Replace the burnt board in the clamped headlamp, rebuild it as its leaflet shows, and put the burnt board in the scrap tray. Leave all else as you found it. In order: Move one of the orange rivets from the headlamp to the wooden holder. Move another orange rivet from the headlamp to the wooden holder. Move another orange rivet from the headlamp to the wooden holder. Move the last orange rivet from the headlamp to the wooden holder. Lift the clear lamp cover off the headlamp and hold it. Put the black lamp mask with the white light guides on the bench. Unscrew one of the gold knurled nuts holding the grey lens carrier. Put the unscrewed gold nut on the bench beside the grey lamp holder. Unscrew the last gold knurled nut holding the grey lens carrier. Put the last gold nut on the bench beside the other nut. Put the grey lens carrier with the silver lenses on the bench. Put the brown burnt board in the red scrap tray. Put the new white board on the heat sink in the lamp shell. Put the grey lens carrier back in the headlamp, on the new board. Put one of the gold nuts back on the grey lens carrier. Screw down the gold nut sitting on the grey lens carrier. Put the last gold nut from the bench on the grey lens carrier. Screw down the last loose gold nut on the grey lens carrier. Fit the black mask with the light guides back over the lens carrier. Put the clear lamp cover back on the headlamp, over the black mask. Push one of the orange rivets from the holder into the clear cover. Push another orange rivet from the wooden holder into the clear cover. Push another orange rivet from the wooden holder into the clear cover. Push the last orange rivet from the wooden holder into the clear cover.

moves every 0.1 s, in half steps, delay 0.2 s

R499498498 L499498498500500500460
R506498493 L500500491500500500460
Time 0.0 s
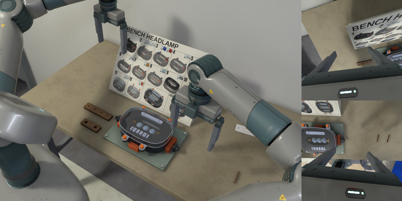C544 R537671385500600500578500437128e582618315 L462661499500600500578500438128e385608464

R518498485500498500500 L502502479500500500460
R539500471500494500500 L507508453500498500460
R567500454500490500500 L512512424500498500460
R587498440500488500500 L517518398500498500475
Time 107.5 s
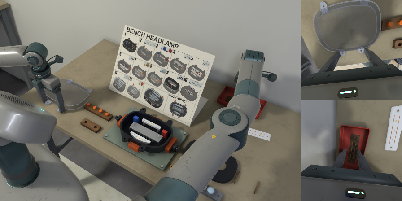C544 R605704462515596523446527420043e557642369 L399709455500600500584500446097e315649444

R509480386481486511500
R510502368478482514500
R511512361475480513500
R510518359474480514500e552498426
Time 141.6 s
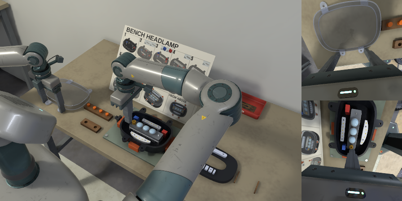C544 R482698424500600500446500416000e548619371 L399709455500600500584500446097e315649444

R531500530
R536500534
R522500529
R500500515
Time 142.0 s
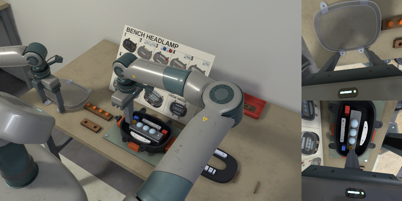C544 R483697424499600500447500415000e549620370 L399709455500600500584500446097e315649444

R475498483
R461498454
R475496450
R500498467
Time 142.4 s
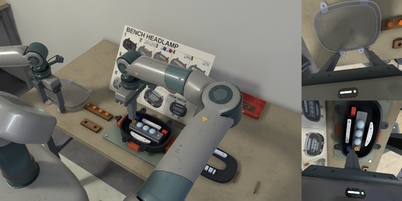C544 R485698428500600500446500416000e548621371 L399709455500600500584500446097e315649444

R518498496
R524500518
R531500530
R535500533
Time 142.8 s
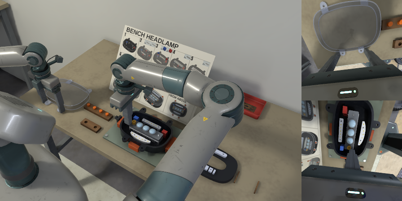C544 R483697423500600501446500416000e549620370 L399709455500600500584500446097e315649444

R521500528
R500500515
R477500484
R459498455e486482504
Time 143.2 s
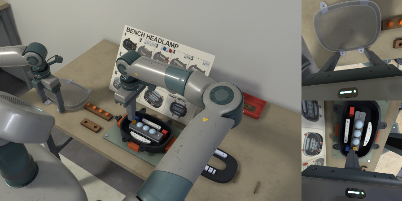C544 R486697428499600500446500416000e550622371 L399709455500600500584500446097e315649444

R465496452
R481496467
hold
hold
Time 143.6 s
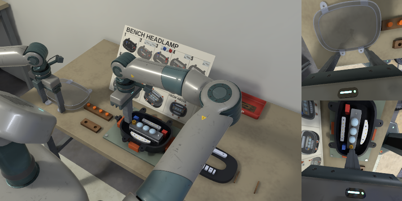C544 R482698424500600500446500416000e548619371 L399709455500600500584500446097e315649444

hold
hold
R508498494
R518498496
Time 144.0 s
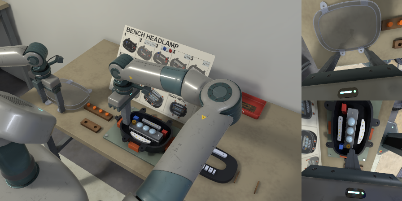C544 R481697423500600500446500416000e548619371 L399709455500600500584500446097e315649444

R525500506
R524500520
R531500530
R536500534
